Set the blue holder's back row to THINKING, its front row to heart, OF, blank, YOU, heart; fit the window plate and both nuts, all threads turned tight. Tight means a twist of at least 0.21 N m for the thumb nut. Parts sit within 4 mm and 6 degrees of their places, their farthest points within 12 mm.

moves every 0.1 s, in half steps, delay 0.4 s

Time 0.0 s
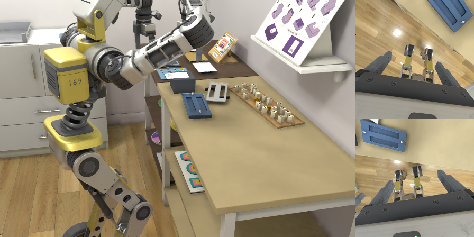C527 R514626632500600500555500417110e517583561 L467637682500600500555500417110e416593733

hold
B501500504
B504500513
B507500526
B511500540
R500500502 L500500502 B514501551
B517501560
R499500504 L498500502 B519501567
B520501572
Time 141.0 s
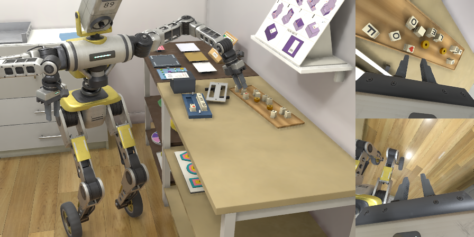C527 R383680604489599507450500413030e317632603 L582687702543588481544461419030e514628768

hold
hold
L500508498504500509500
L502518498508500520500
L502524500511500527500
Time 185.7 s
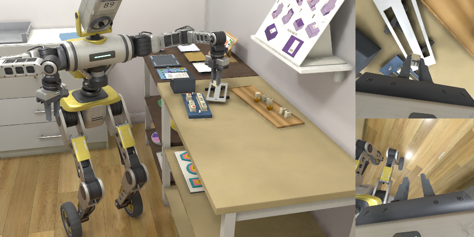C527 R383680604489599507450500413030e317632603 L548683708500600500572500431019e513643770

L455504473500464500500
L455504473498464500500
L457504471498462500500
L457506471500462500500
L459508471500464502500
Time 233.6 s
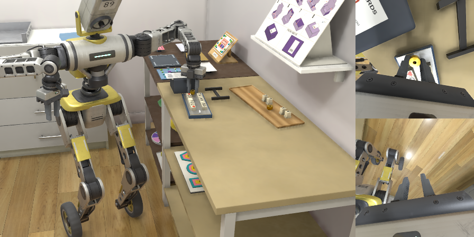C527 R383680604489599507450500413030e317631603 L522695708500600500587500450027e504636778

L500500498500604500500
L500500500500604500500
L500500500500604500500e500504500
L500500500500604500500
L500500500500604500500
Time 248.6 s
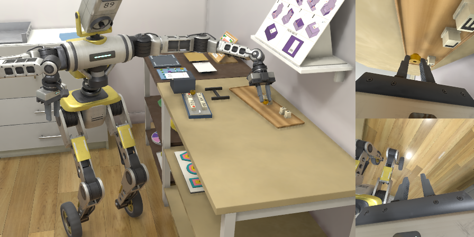C527 R383680604489599507450500413030e317632603 L601689671515577437597500522027e531643740

L389490476500506500500
L389492476500506500500
L389494476500506502500e485496524
L389498476500506502500e489502516
L391500476
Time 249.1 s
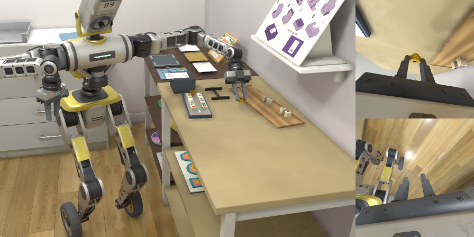C527 R383680604489599507450500413030e317632603 L571686665512577437598499519027e523638758

L404504479500504502500
L420506482500504502500
L440510486500504500500
L457510491
L475510495
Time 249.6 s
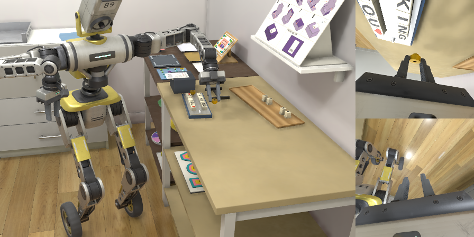C527 R383680604489599507450500413030e317632603 L541685659510577437599499515027e519637763

L486508497
L494506499500502502500
L498502500
L500500500500500500500
hold
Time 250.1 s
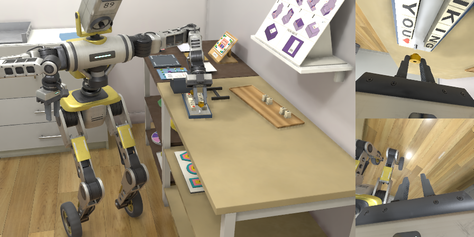C527 R383680604489599507450500413030e317632603 L528687656508577436599500513027e520637762

hold
L500508500
L500516498
L500520500
L500516500
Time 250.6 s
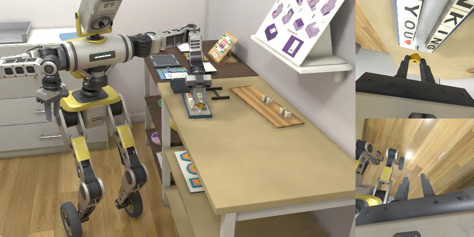C527 R383680604489599507450500413030e317632603 L528688656508577436599500512027e520637762

L500514500
L500512500
L500508500
hold
hold
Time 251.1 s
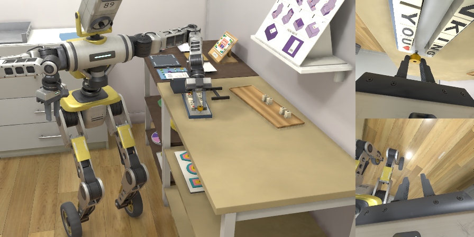C527 R383680604489599507450500413030e317632603 L528692655508577436599500512027e520637762

L500502500500500500510
L500502500500500500503
hold
hold
hold
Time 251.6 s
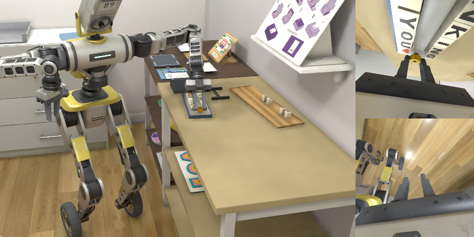C527 R383680604489599507450500413030e317632603 L528693656508577436599500512029e521637761

hold
L500500500516500501500
L502500500530500502500
L502498500536500503500
L500498502538500506500
L500498502538500506500
L500498502536500503500
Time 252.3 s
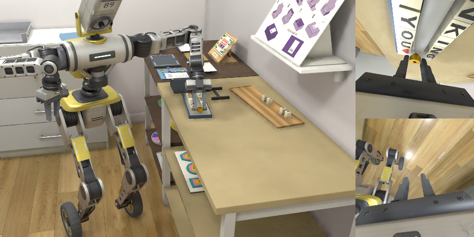C527 R383680604489599507450500413030e317632603 L528694656507583445599500512030e523639757

L500496502536500503500
L500496502538500504500e524502431
L499496504538500504500
L499494504534500503500
L500496502522500502500
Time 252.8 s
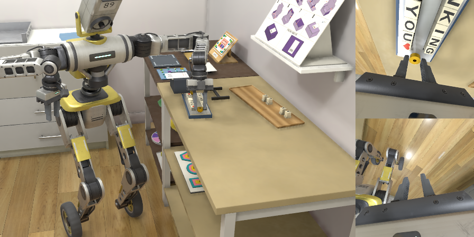C527 R383680604489599507450500413030e317632603 L528693656503597477599500512030e531643741

hold
hold
hold
L500504500500484500500
L500504500500464500500
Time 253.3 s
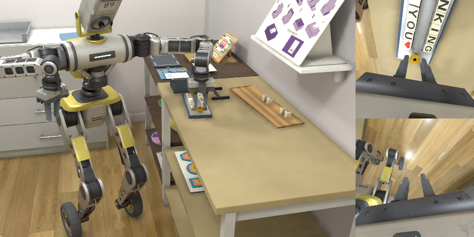C527 R383680604489599507450500413030e317632603 L528692656500600501599500512030e534643728

L500500500498438500500
L500496500498418500500
L500496500500408500500
L500496500500406500500
L500498500500406500500
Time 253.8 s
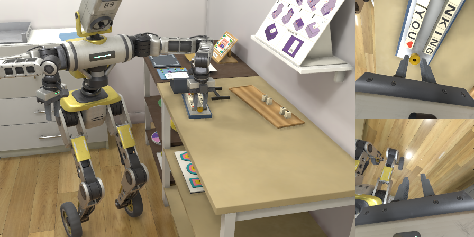C527 R383680604489599507450500413030e317632603 L528692657500600501595500530030e534643728

L500500502500404500500
L500500500500404500500
L500500500500406500500
L500502500500406500500e500494498
L500504500500404500500
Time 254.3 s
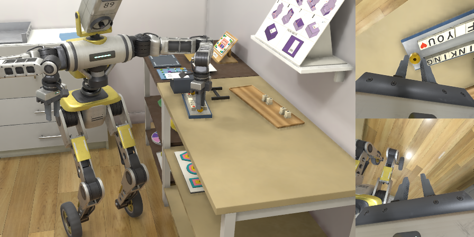C527 R383680604489599507450500413030e317632603 L528691657500600500539500592030e534643728

L500504500500404500500
L500506500500410500500
L500510500500430500500
L498516500500454500500
L500512500500476500500
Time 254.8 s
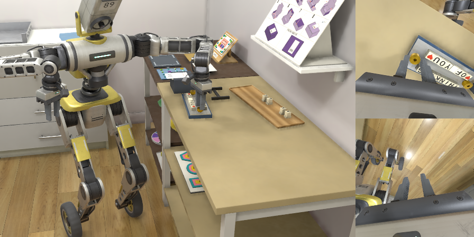C527 R383680604489599507450500413030e317632603 L528692657500600500452500588030e534643728

L500504500
hold
hold
L500500500500546500482
L500500500500590500500
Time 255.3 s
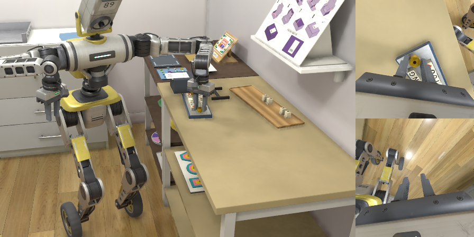C527 R383680604489599507450500413030e317632603 L528694657500600500417500556030e534644728

L500500500500606500500
L500500500500606500500e500494498
L500500500500606500500
L500500500500606500500
L500500500500608500500
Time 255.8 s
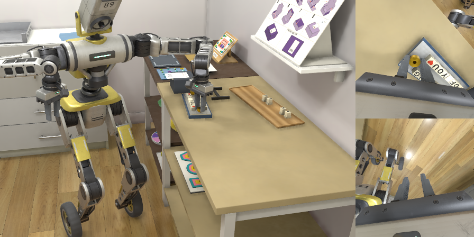C527 R383680604489599507450500413030e317632603 L528694657500600500457500590025e534644728

L500500498500608500500
L500500498500606500500
L500500498500606500500
L500500498500608500500
L500500498500608500500e500496498
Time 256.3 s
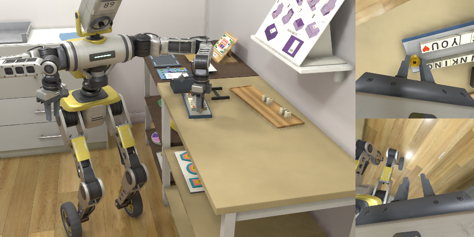C527 R383680604489599507450500413030e317632603 L528694657500600500544500590025e534644729

L500500498500606500500
L500500498500606500500
L500500498500608500500
L500500498500608500500
L500500498500606500500
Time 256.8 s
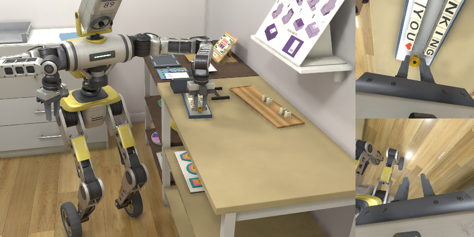C527 R383680604489599507450500413030e317632603 L528695657500600500600500501025e534644728

L500500498500606500500e500496498
L500500498500608500500
L500500498500608500500
L500500498500606500500
L500500498500606500500
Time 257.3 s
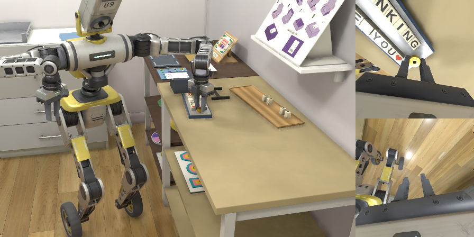C527 R383680604489599507450500413030e317632603 L528695657500600500563500422025e534644729

L500500498500606500500e500496498
L500500498500608500500
L500500498500608500500
L500500498500606500500
L500500500500606500500
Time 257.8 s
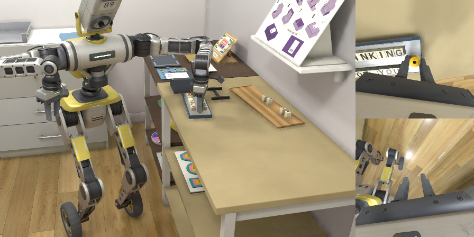C527 R383680604489599507450500413030e317632603 L528695657500600500468500405025e534644729

L500500500500600500500
L500500500500562500500
L500500498500522500500
hold
hold
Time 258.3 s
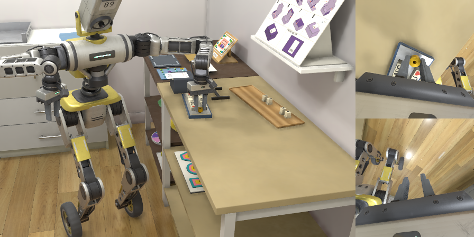C527 R383680604489599507450500413030e317632603 L528695657500600500403500475025e534644729

L500492500500484500510
L500484500500464500505e502488502
L500484500500432500500
L500492500500406500500
L500496500500394500500
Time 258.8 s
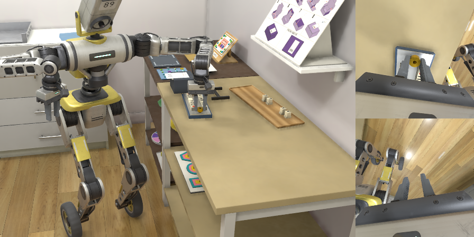C527 R383680604489599507450500413030e317632603 L528695657500600500400500492025e534644729

L500496500500392500500
L500498500500390500500
L500500500500390500500
L500500500500390500500
L500500500500392500500e500496498
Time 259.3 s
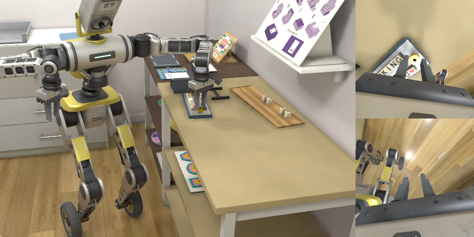C527 R383680604489599507450500413030e317632603 L528692657500600500434500425030e534643728

L500500500500392500500
L500500500498390500500
L500502500500390500500
L500500500500390500500
L500500500500390500500
